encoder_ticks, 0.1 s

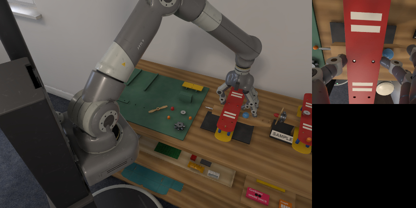R joints -19 45 -34 90 12 61 19, 666 -51 922, 1 -2 -100, 50 -86 2, 66, tips 0 -46 176, 30 94 176, 0 43 178, -30 97 176. Torso joints 772. Base. Camera -50 -518 1636, 40 63 -67, 84 -55 -2
1831,2564,1665,3077,2184,2743,2267,66,0,-46,176,30,94,176,0,43,178,-30,97,176,772,0,0,2048

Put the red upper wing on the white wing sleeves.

1831,2563,1665,3079,2185,2742,2267,52,0,-30,173,30,94,176,0,20,173,-30,98,175,772,0,0,2048
